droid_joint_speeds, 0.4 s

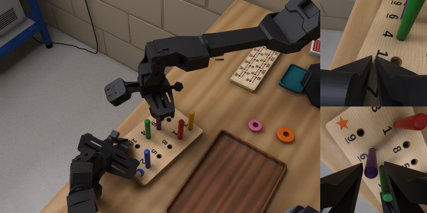R joints 51 47 41 0 93 -3, 412 -36 97, -1 0 -100, -81 59 0, 25. L joints 36 34 94 72 36 74, 451 51 30, 10 -76 -64, -99 -9 -5, 4. Camera 132 341 771, 34 -48 -81, -82 -58 -1

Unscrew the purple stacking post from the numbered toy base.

[0.00, 0.00, 0.02, 0.00, 0.00, 2.09, 0.62, 0.00, 0.00, 0.00, 0.00, 0.00, 0.00, 0.94]
